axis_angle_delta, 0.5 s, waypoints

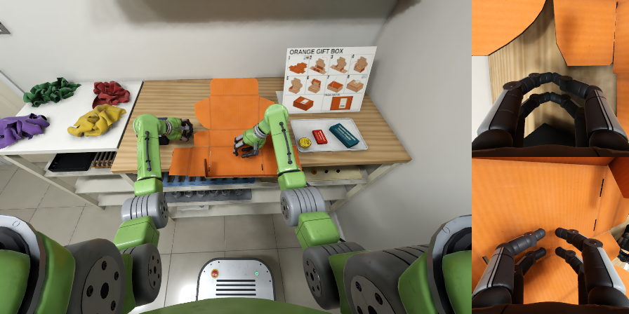R 584 -20 902, 4 47 -88, 5 88 47, 14, tips 19 -15 145, 18 15 147, -18 16 147, -18 -15 146. L 703 228 910, 59 -33 -73, -77 2 -63, 0, tips 18 7 141, 18 -3 141, -18 -5 140, -18 4 140. Base. Head 0 56. Camera 103 1 1573, 56 0 -83, 0 -100 0

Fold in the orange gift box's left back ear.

right position: -0.3 0.0 -1.0; rotation: 0.01 0.91 0.41 0.5; gripper: 2.8; thumb: 0.0 -1.4 0.4; index: 0.0 0.0 0.0; middle: 0.0 0.0 0.0; ring: 0.0 -0.6 0.2
left position: -0.1 -2.2 -0.2; rotation: -0.03 -0.06 -1.00 18.4; gripper: 0.7; thumb: 0.1 0.9 0.3; index: 0.0 -1.0 0.6; middle: 0.0 -0.9 0.5; ring: 0.0 0.9 0.5
base: 0.0 0.0 0.0
